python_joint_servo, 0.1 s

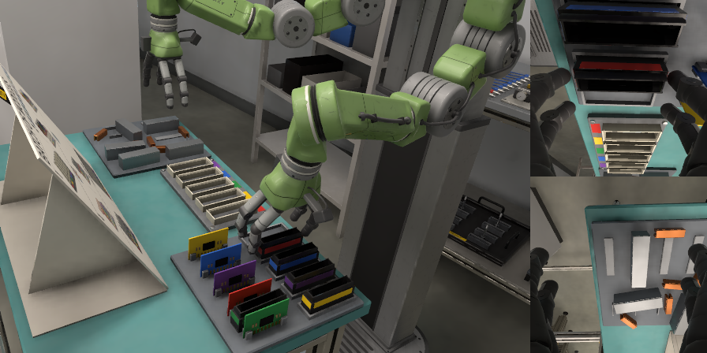R joints 20 -22 80 54 122 145 12, 451 -333 97, 0 0 -100, 0 100 0, 126, tips 18 -74 147, 18 74 147, -18 74 147, -18 -74 147. L joints 8 -19 66 59 143 137 -56, 472 192 42, -1 -25 -97, 100 -1 0, 91, tips 18 53 147, 18 -53 146, -18 -53 146, -18 53 146. Torso joints 781. Base. Camera 890 718 542, -51 -70 -51, -84 54 10
right.servo_j([0.352, -0.392, 1.393, 0.946, 2.129, 2.537, 0.206])
right.gripper.move(0.126)
right.move_thumb(0.018, -0.074, 0.147)
right.move_index(0.018, 0.074, 0.147)
right.move_middle(-0.018, 0.074, 0.147)
right.move_ring(-0.018, -0.074, 0.147)
left.servo_j([0.145, -0.335, 1.149, 1.027, 2.501, 2.388, -0.985])
left.gripper.move(0.091)
left.move_thumb(0.018, 0.053, 0.147)
left.move_index(0.018, -0.053, 0.146)
left.move_middle(-0.018, -0.053, 0.146)
left.move_ring(-0.018, 0.053, 0.146)
torso.move(0.781)
base.move(0.000, 0.000, 0.000)

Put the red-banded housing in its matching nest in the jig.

left.servo_j([0.146, -0.336, 1.149, 1.029, 2.500, 2.388, -0.984])
left.gripper.move(0.082)
left.move_thumb(0.018, 0.046, 0.146)
left.move_index(0.018, -0.047, 0.146)
left.move_middle(-0.018, -0.047, 0.146)
left.move_ring(-0.018, 0.047, 0.146)
